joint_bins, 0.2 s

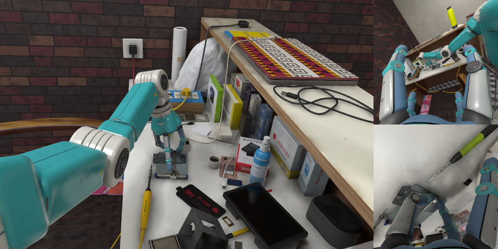R joints 59 24 32 42 -24 -97 76, 576 -543 20, -5 -31 -95, -20 -93 32, 6, tips 0 -11 122, 96 0 108, 0 9 124, -96 0 108. L joints 37 44 -14 137 -83 47 -85, 339 61 326, 8 -99 -7, -95 -10 31, 126, tips 0 73 123, 73 0 123, 0 -73 123, -73 0 123. Torso joints 362. Camera -131 -443 528, 85 -16 -51, -14 -99 7

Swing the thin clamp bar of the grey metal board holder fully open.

128 128 128 129 128 128 128 0 128 142 119 125 128 131 128 111 112 131 128 131 128 128 128 128 128 128 128 255 128 128 128 128 128 128 128 128 128 128 128 128 128
